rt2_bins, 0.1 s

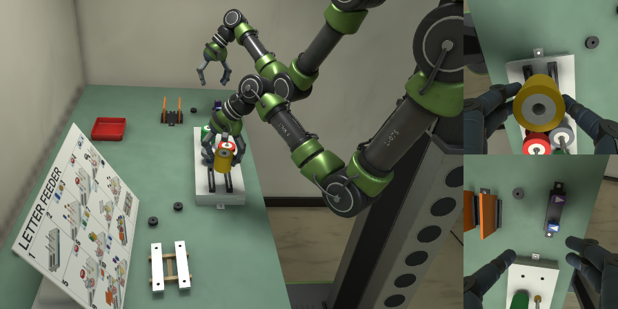R 402 -622 177, 0 0 -100, -97 -25 0, 62, tips 0 -40 145, 12 39 147, -12 39 147. L 398 -140 146, 0 1 -100, 98 -22 0, 44, tips 0 31 145, 12 -31 146, -12 -30 147. Base. Camera 513 773 773, -13 -82 -55, -99 9 9

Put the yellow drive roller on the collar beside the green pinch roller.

0 128 128 128 128 128 128 127 128 128 128 128 128 128 128 128 128 126 110 133 128 128 114 195 128 128 128 128 128 128 128 128 128 128 128 128
